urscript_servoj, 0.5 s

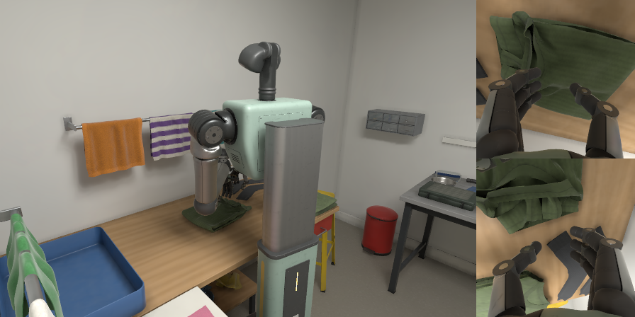R joints 8 2 -16 108 20 -105 -13, 518 -155 901, 16 6 -98, 97 18 17, 46, tips 0 -33 145, 23 31 146, 0 31 147, -23 32 147. L joints 12 -1 -42 102 21 -112 -42, 439 -8 888, 1 -2 -100, -45 89 -2, 46, tips 0 33 145, 23 -32 147, 0 -31 147, -23 -31 147. Torso joints 834. Base. Camera -829 637 1550, 82 -48 -30, -50 -86 1
servoj([0.1409, 0.0374, -0.2723, 1.8786, 0.3410, -1.8405, -0.2339]) # right
rq_move(161) # right
set_thumb([0.000, -0.033, 0.145]) # right
set_index([0.023, 0.031, 0.146]) # right
set_middle([0.000, 0.031, 0.147]) # right
set_ring([-0.023, 0.032, 0.147]) # right
servoj([0.2176, -0.0188, -0.7253, 1.7791, 0.3660, -1.9579, -0.7272]) # left
rq_move(162) # left
set_thumb([0.000, 0.033, 0.145]) # left
set_index([0.023, -0.032, 0.147]) # left
set_middle([0.000, -0.031, 0.147]) # left
set_ring([-0.023, -0.031, 0.147]) # left
set_torso([0.834])
set_base([0.000, 0.000, 0.0000])

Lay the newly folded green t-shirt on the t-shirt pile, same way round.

servoj([0.0037, 0.1114, -0.4362, 2.0554, 0.3329, -1.8273, -0.1089]) # right
rq_move(149) # right
set_thumb([0.000, -0.036, 0.145]) # right
set_index([0.023, 0.033, 0.146]) # right
set_middle([0.000, 0.034, 0.146]) # right
set_ring([-0.023, 0.034, 0.146]) # right
servoj([0.1344, 0.0077, -0.5215, 1.8342, 0.3343, -1.9127, -0.9400]) # left
rq_move(150) # left
set_thumb([0.000, 0.035, 0.145]) # left
set_index([0.023, -0.034, 0.147]) # left
set_middle([0.000, -0.033, 0.147]) # left
set_ring([-0.023, -0.034, 0.147]) # left
set_base([0.000, 0.000, 0.0003])
